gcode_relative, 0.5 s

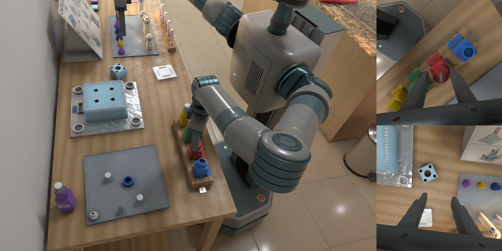R 457 -498 1067, 0 0 -100, -26 -96 0, 56. L 398 124 961, 0 1 -100, 71 71 0, 48. Base. Camera 768 633 1767, -35 -55 -75, -89 45 9

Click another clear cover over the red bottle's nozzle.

T2 G91 G1 X0.0 Y0.2 Z12.2
